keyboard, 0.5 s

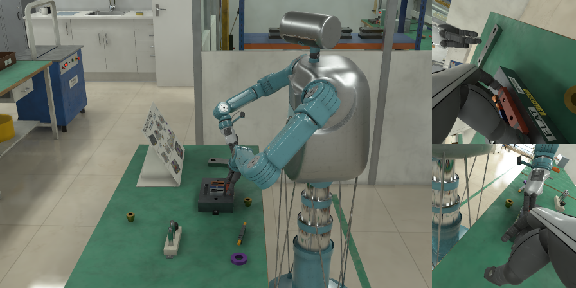R 92 880 2029, 34 94 -1, -6 1 -100, 34, tips 15 13 124, 15 80 126, 6 43 74. L 43 924 1809, -35 94 2, -6 0 -100, 61, tips 15 4 124, 15 -99 125, 7 -44 63. Base. Camera 983, 0 38 93, 100 1 0

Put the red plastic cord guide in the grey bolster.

L> d3 r19 z9 thumb 0 8 -1 index 0 -6 -2 middle 0 2 7
